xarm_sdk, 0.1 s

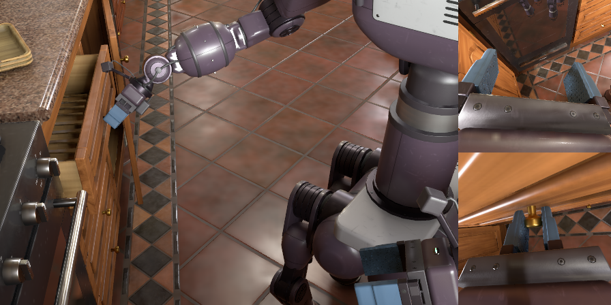R 340 -674 687, 74 -26 -62, -62 -62 -48, 22. L 538 105 862, 45 -82 -35, -87 -31 -39, 94. Camera 968 228 1385, -61 -51 -61, -63 78 -1
right.set_servo_cartesian([339.5, -674.2, 687.2, -141.9, -38.3, -70.7])
right.set_gripper_position(195)
left.set_servo_cartesian([537.9, 105.4, 862.4, -132.2, -58.4, -113.2])
left.set_gripper_position(850)

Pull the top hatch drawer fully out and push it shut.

right.set_servo_cartesian([364.5, -700.3, 687.1, -141.8, -38.7, -70.8])
right.set_gripper_position(3)
left.set_servo_cartesian([538.2, 105.0, 862.0, -132.3, -58.4, -113.1])
